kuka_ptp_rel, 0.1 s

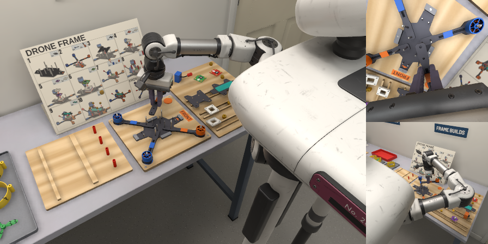R joints 45 95 -81 113 -82 97 -63, 680 91 87, 1 -1 -100, 74 67 0, 14. Torso joints 597. Base. Camera -48 486 800, 58 -41 -70, -56 -83 2

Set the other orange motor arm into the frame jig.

PTP_REL {A1 1.05, A2 -0.39, A3 -0.19, A4 0.39, A5 -0.41, A6 -0.23, A7 -1.55}
GRIP(0.1)
